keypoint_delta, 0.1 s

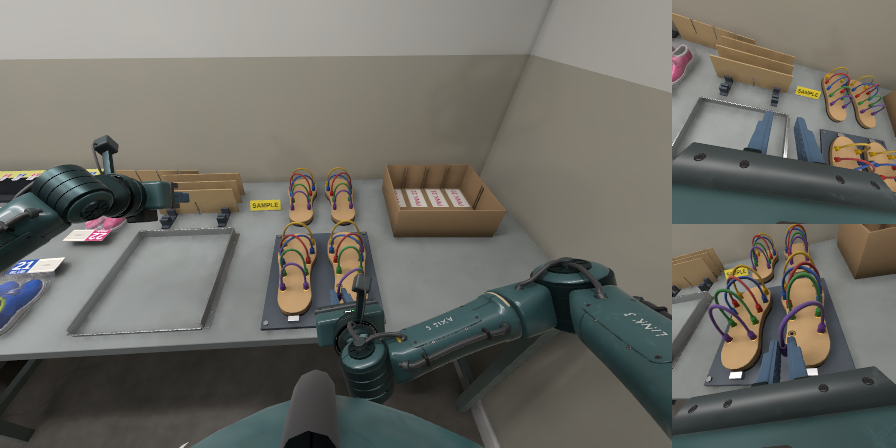R 6 463 307, -16 49 85, 98 0 19, 11. L -344 325 455, 2 60 80, 100 -5 2, 31. Base. Camera 541, 0 66 75, 100 0 0

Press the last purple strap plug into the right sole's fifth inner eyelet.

R502501524511500502489500498 L500500500
